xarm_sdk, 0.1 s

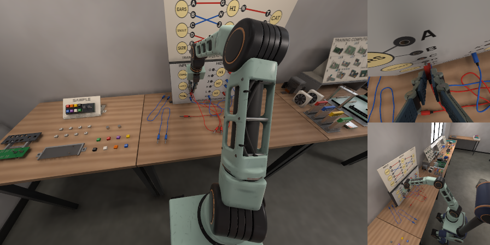R 701 -20 148, 39 1 -92, 1 -100 0, 12. Base. Head -7 47. Camera -3 125 592, 67 -9 -73, -13 -99 0
arm.set_servo_cartesian([700.8, -20.2, 148.0, -179.7, -23.0, 0.3])
arm.set_gripper_position(77)
base.move(0.0, 0.0, 0.0)
head.move(-7.3, 47.3)

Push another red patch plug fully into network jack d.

arm.set_servo_cartesian([717.0, -19.1, 148.8, -179.2, -24.6, 0.1])
arm.set_gripper_position(0)
head.move(-7.3, 47.2)
